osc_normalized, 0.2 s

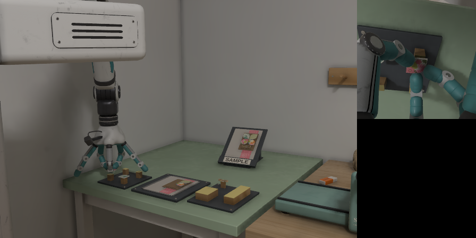R 407 500 39, 0 0 -100, 50 87 0, 19, tips 0 -18 133, 102 -33 138, 10 14 133, -10 14 133, -107 -35 134. Base. Camera -152 -584 404, 60 78 -17, 79 -61 -2

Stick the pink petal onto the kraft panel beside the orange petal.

[0.100, -0.143, 0.044, -0.002, 0.001, 0.014, 0.95, 0.000, 0.000, 0.000, 0.000, 0.000, 0.000, 0.000, 0.000, 0.000, 0.000, 0.000, 0.000, 0.000, 0.000, 0.000, 0.000, 0.000, 0.000]
